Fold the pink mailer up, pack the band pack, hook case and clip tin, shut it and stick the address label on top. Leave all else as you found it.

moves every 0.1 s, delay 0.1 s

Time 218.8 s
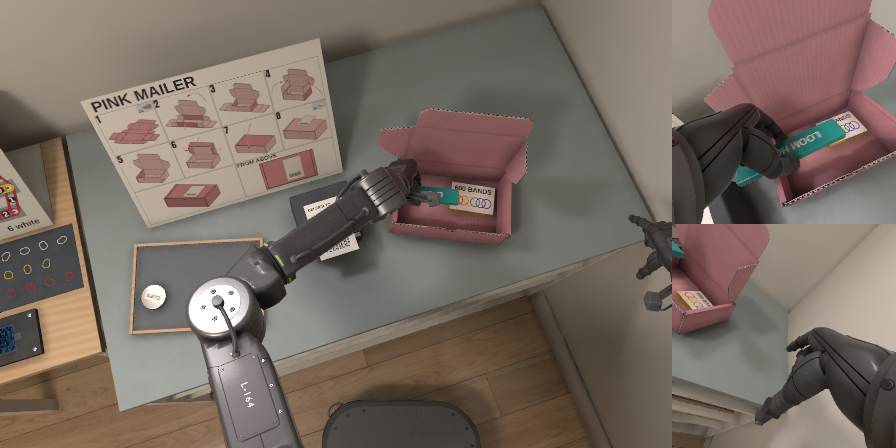C572 R636724317499599517492483598061t513489603i513589604m505537562r491533556l482533550e681665227 L549739344539591484490487401014t513479604i513442605m505462553r491464547l482465543e472686279

L533539491
L516547495500503500500
L506548497e519520496
L500542498
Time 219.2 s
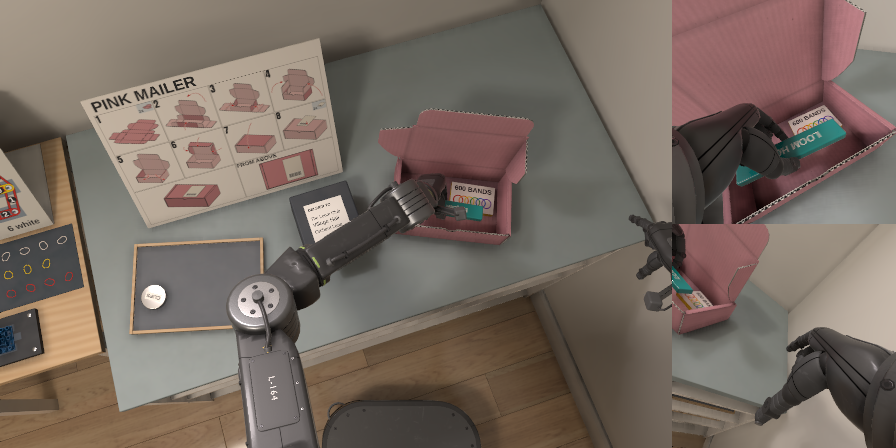C572 R636724317499599517492483598061t513489603i513589604m505537562r491533556l482533550e681666227 L558753342538590480485485402014t513479604i513442605m505462553r491464547l482465543e482693279

L498534499
L498524499
L498516499
hold
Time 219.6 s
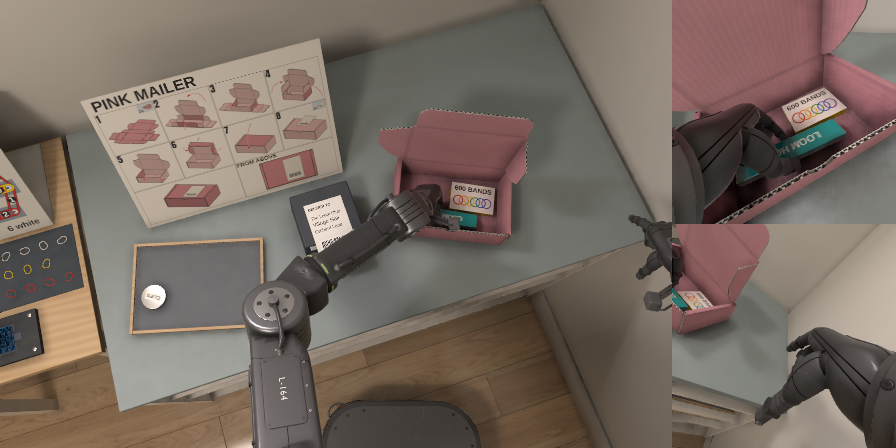C572 R636724317499599517492483598061t513489603i513589604m505537562r491533556l482533550e681666227 L558763342538590481485486402014t513479604i513442605m505462553r491464547l482465543e485697278

L499503499
hold
hold
Lt501489497i501509498
Lt500496499i500503499
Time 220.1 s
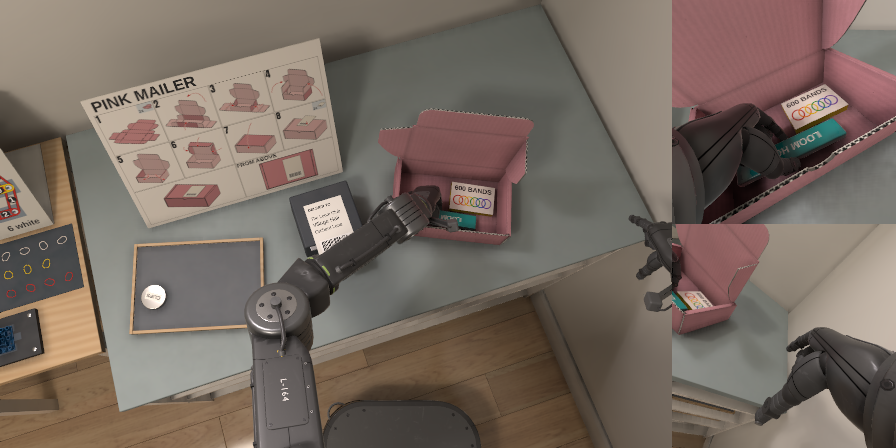C572 R636724317499599517492483598061t513489603i513589604m505537562r491533556l482533550e681666227 L558764342538591481485486402015t513480604i513442605m505462553r491464547l482465543e486697278

Lt500501500i500499500
Lt500501500i500498500
Lt500501500i500497500
Lt500501500i500496501
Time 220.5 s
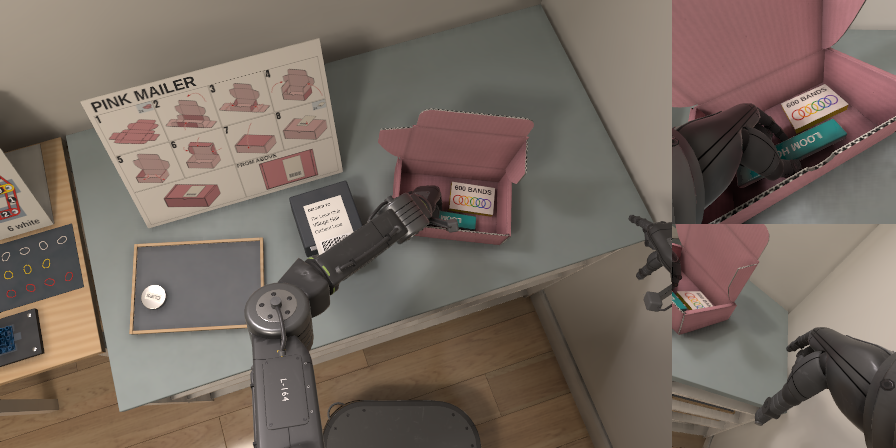C572 R636724317499599517492483598061t513489603i513589604m505537562r491533556l482533550e681666227 L558764342538591481485486402018t512483605i513442604m505462553r491464547l482465543e486697278

Lt501505500i500492501m500500501r500501501l500500501
Lt500505500i499490501m500501505r500502503l501502502
Li499489501m500500505r500501505l500502504
Lt500501500i499489501m500500505l500501503
